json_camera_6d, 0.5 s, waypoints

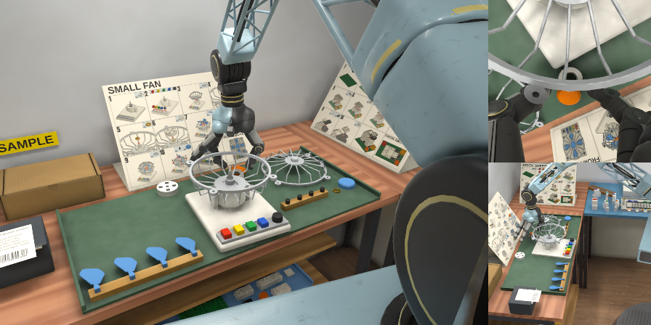R -23 -1 1067, 4 87 49, -99 -2 12, 51, tips 0 -39 176, 30 125 157, 0 36 178, -30 123 159. Camera 566, 1 -89 -46
{"arm": {"position": [-0.023, -0.001, 1.067], "rotation": [-0.112, 0.491, -0.864, -0.993, -0.020, 0.117], "gripper": 0.051, "thumb": [0.000, -0.039, 0.176], "index": [0.030, 0.125, 0.157], "middle": [0.000, 0.036, 0.178], "ring": [-0.030, 0.123, 0.159]}}

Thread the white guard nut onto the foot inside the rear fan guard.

{"arm": {"position": [-0.022, 0.027, 1.083], "rotation": [-0.120, 0.490, -0.863, -0.992, -0.023, 0.125], "gripper": 0.051, "thumb": [0.000, -0.038, 0.176], "index": [0.030, 0.124, 0.156], "middle": [0.000, 0.036, 0.178], "ring": [-0.030, 0.125, 0.157]}}
